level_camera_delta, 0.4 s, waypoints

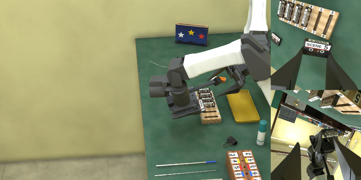R 250 968 1353, -89 32 -32, 45 55 -70, 68. L 174 993 1272, 17 87 46, 19 43 -88, 49. Camera 1079, -3 58 81, 100 4 0

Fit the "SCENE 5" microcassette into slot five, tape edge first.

R500500500 L515494540519485482496
